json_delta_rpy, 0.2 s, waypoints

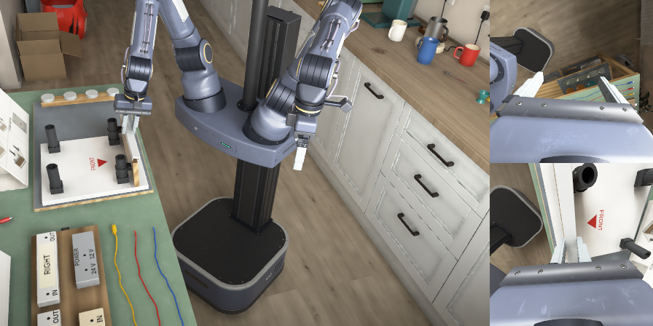R 403 -174 989, 17 -11 -98, 82 -54 21, 21. L 355 417 1196, 0 0 -100, 87 50 0, 110. Base. Camera 1200 806 1879, -65 -42 -63, -60 79 9

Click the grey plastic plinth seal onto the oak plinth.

{"right": {"position": {"x": 0.7, "y": 1.5, "z": -5.5}, "grip": 0.00}, "left": {"position": {"x": -0.1, "y": 0.0, "z": 0.0}}}
